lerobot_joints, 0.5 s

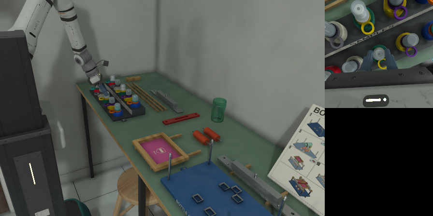R joints 53 35 127 -85 22 138, 272 -421 67, -15 -43 -89, -94 33 0, 28. Torso joints 528. Base. Camera -986 -26 631, 76 -46 -45, -50 -86 3
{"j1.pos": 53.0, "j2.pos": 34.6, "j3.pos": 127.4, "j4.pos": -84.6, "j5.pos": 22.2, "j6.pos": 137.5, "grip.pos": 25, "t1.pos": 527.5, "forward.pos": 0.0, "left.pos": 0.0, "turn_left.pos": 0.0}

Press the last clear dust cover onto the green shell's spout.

{"j1.pos": 53.4, "j2.pos": 34.3, "j3.pos": 127.2, "j4.pos": -81.3, "j5.pos": 21.5, "j6.pos": 133.7, "grip.pos": 39, "t1.pos": 526.6, "forward.pos": 0.0, "left.pos": 0.0, "turn_left.pos": 0.0}
